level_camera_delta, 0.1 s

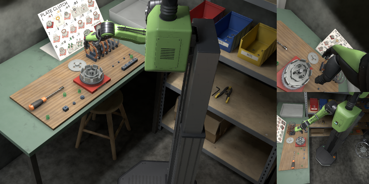R -191 1253 1637, 6 99 15, -79 -5 62, 77, tips 15 3 124, 23 95 126, 6 95 125, -10 40 66. Base. Camera 2317, 3 69 73, 100 -4 0

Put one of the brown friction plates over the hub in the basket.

R500509510507484500478t500514500i500488500m500488500r500500500 B500500500
